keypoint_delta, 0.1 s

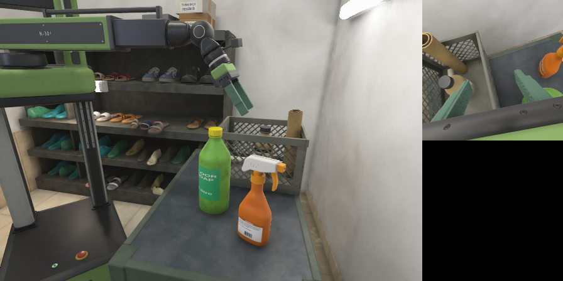R 110 134 686, 54 82 -18, -32 0 -95, 80. Camera 425, 0 33 94, 100 -1 0

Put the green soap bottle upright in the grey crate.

R444500456503498495498498497
